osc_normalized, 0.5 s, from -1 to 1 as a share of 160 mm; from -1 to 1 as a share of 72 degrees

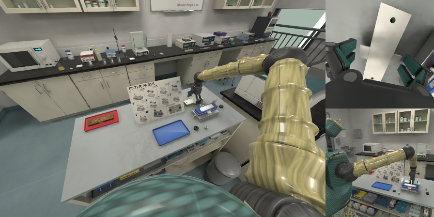R 829 -491 34, -1 0 -100, -98 -20 1, 112. Base. Head -14 44. Camera 131 -21 686, 70 -17 -70, -24 -97 0

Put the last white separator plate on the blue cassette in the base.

[0.005, -0.002, -0.008, 0.000, 0.000, 0.000, -0.28, 0.000, 0.000, 0.000, 0.000, 0.000]
